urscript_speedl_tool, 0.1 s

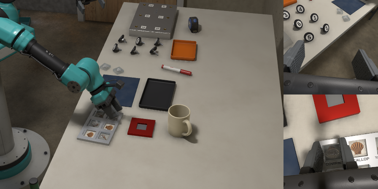R -86 1111 1377, 55 81 -21, -26 -7 -96, 34. L -217 1003 2021, 46 41 -79, -87 4 -49, 94. Camera 1149, 1 60 80, 100 -1 0

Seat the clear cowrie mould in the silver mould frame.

speedl(in_tool([-0.012, 0.003, 0.008, 0.14, -0.11, 0.06]), a=5) # right
rq_move(255) # right
speedl(in_tool([0.000, 0.000, 0.000, 0.00, 0.00, 0.00]), a=5) # left
rq_move(0) # left
